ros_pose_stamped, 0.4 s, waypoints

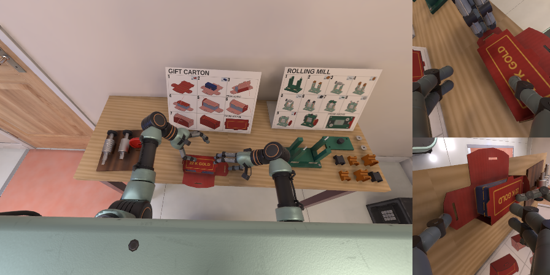R 407 -70 834, 10 72 -69, 9 68 72, 83, tips 0 -52 145, 12 48 147, -12 48 147. L 463 37 859, -7 -68 -73, -76 51 -40, 80, tips 0 49 145, 12 -47 146, -12 -48 147. Base. Camera 118 1 1543, 51 1 -86, 2 -100 0
right_pose: {position: {x: 0.4074, y: -0.0702, z: 0.8341}, orientation: {x: 0.063, y: 0.917, z: 0.393, w: 0.029}}
right_gripper: {position: 0.0828}
right_thumb: {thumb_x: 0.0000, thumb_y: -0.0521, thumb_z: 0.1451}
right_index: {index_x: 0.0115, index_y: 0.0478, index_z: 0.1466}
right_middle: {middle_x: -0.0115, middle_y: 0.0478, middle_z: 0.1466}
left_pose: {position: {x: 0.4633, y: 0.0371, z: 0.8594}, orientation: {x: 0.379, y: -0.850, z: 0.318, w: 0.182}}
left_gripper: {position: 0.0798}
left_thumb: {thumb_x: 0.0000, thumb_y: 0.0489, thumb_z: 0.1455}
left_index: {index_x: 0.0115, index_y: -0.0474, index_z: 0.1462}
left_middle: {middle_x: -0.0115, middle_y: -0.0485, middle_z: 0.1466}
base: {forward: 0.0000, left: 0.0000, turn_left: 0.000}

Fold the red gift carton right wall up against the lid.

right_pose: {position: {x: 0.4085, y: -0.0611, z: 0.8627}, orientation: {x: 0.063, y: 0.905, z: 0.419, w: 0.031}}
right_gripper: {position: 0.0699}
right_thumb: {thumb_x: 0.0000, thumb_y: -0.0487, thumb_z: 0.1461}
right_index: {index_x: 0.0115, index_y: 0.0476, index_z: 0.1466}
right_middle: {middle_x: -0.0115, middle_y: 0.0476, middle_z: 0.1466}
left_pose: {position: {x: 0.4624, y: 0.0371, z: 0.8528}, orientation: {x: 0.375, y: -0.850, z: 0.324, w: 0.176}}
left_gripper: {position: 0.0839}
left_thumb: {thumb_x: 0.0000, thumb_y: 0.0536, thumb_z: 0.1456}
left_index: {index_x: 0.0115, index_y: -0.0477, index_z: 0.1462}
left_middle: {middle_x: -0.0115, middle_y: -0.0484, middle_z: 0.1466}
base: {forward: 0.0000, left: 0.0001, turn_left: 0.000}
